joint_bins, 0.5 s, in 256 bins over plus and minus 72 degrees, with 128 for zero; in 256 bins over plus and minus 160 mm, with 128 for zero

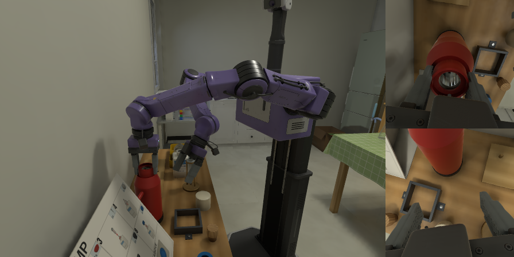R joints 103 3 63 97 -96 -72 117, 498 85 152, 53 10 -84, 17 -98 0, 94. L joints 111 5 40 53 -18 -83 -55, 635 111 209, 0 0 -100, -95 31 -1, 53. Torso joints 809. Base. Camera 694 763 564, -32 -90 -31, -94 34 -1

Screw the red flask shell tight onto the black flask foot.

128 128 128 128 128 128 128 255 118 134 150 125 109 118 32 116 128 128 128 128
